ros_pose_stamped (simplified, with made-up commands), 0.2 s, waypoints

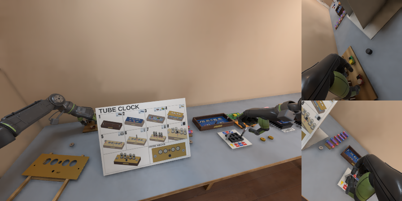R 536 -322 975, -1 0 -100, 84 55 -1, 4, tips 17 33 106, 18 61 108, 7 44 74, -10 40 66, -22 39 59. L 525 493 863, 23 13 -97, -42 91 2, 25, tips 15 -19 124, 15 -75 126, 6 -43 74, -10 -40 66, -21 -39 60. Base. Camera 110 20 1336, 84 18 -52, 21 -98 0
right_pose: {position: {x: 0.5357, y: -0.3218, z: 0.9753}, orientation: {x: -0.476, y: -0.879, z: 0.004, w: 0.002}}
right_gripper: {position: 0.0041}
right_thumb: {thumb_x: 0.0174, thumb_y: 0.0331, thumb_z: 0.1061}
right_index: {index_x: 0.0182, index_y: 0.0609, index_z: 0.1084}
right_middle: {middle_x: 0.0066, middle_y: 0.0436, middle_z: 0.0742}
right_ring: {ring_x: -0.0098, ring_y: 0.0403, ring_z: 0.0659}
right_little: {little_x: -0.0217, little_y: 0.0395, little_z: 0.0592}
left_pose: {position: {x: 0.5245, y: 0.4927, z: 0.8632}, orientation: {x: -0.212, y: 0.968, z: 0.038, w: 0.126}}
left_gripper: {position: 0.0252}
left_thumb: {thumb_x: 0.0150, thumb_y: -0.0187, thumb_z: 0.1244}
left_index: {index_x: 0.0151, index_y: -0.0747, index_z: 0.1259}
left_middle: {middle_x: 0.0065, middle_y: -0.0432, middle_z: 0.0743}
left_ring: {ring_x: -0.0099, ring_y: -0.0400, ring_z: 0.0661}
left_little: {little_x: -0.0215, little_y: -0.0393, little_z: 0.0598}
base: {forward: 0.0000, left: 0.0000, turn_left: 0.000}

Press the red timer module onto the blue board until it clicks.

right_pose: {position: {x: 0.5360, y: -0.3217, z: 0.9751}, orientation: {x: -0.476, y: -0.879, z: 0.003, w: 0.003}}
right_gripper: {position: 0.0042}
right_thumb: {thumb_x: 0.0174, thumb_y: 0.0330, thumb_z: 0.1057}
right_index: {index_x: 0.0182, index_y: 0.0607, index_z: 0.1084}
right_middle: {middle_x: 0.0066, middle_y: 0.0438, middle_z: 0.0737}
right_ring: {ring_x: -0.0098, ring_y: 0.0395, ring_z: 0.0653}
right_little: {little_x: -0.0215, little_y: 0.0395, little_z: 0.0591}
left_pose: {position: {x: 0.5304, y: 0.4953, z: 0.8396}, orientation: {x: -0.212, y: 0.968, z: 0.038, w: 0.128}}
left_gripper: {position: 0.0250}
left_thumb: {thumb_x: 0.0151, thumb_y: -0.0188, thumb_z: 0.1244}
left_index: {index_x: 0.0150, index_y: -0.0748, index_z: 0.1258}
left_middle: {middle_x: 0.0064, middle_y: -0.0432, middle_z: 0.0743}
left_ring: {ring_x: -0.0100, ring_y: -0.0401, ring_z: 0.0657}
left_little: {little_x: -0.0208, little_y: -0.0395, little_z: 0.0599}
base: {forward: 0.0000, left: -0.0001, turn_left: 0.000}
